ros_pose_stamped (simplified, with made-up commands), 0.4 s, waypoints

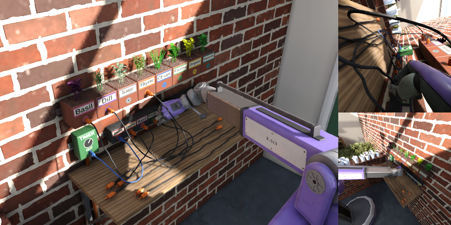R 797 -157 89, 61 7 -79, 11 98 17, 0, tips 17 45 121, 17 61 122, 6 36 82, -8 29 70, -16 30 61. Base. Camera -41 696 878, 58 -62 -53, -73 -68 0
pose: {position: {x: 0.7975, y: -0.1567, z: 0.0887}, orientation: {x: 0.082, y: 0.941, z: 0.063, w: 0.321}}
gripper: {position: 0.0000}
thumb: {thumb_x: 0.0169, thumb_y: 0.0449, thumb_z: 0.1212}
index: {index_x: 0.0169, index_y: 0.0608, index_z: 0.1221}
middle: {middle_x: 0.0059, middle_y: 0.0359, middle_z: 0.0817}
ring: {ring_x: -0.0080, ring_y: 0.0290, ring_z: 0.0701}
little: {little_x: -0.0161, little_y: 0.0298, little_z: 0.0605}
base: {forward: 0.0000, left: 0.0000, turn_left: 0.000}

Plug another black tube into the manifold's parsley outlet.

pose: {position: {x: 0.8101, y: -0.1585, z: 0.0887}, orientation: {x: 0.083, y: 0.941, z: 0.063, w: 0.321}}
thumb: {thumb_x: 0.0187, thumb_y: 0.0683, thumb_z: 0.1104}
index: {index_x: 0.0196, index_y: 0.0398, index_z: 0.1150}
middle: {middle_x: 0.0067, middle_y: 0.0347, middle_z: 0.0765}
ring: {ring_x: -0.0080, ring_y: 0.0282, ring_z: 0.0652}
little: {little_x: -0.0163, little_y: 0.0307, little_z: 0.0581}
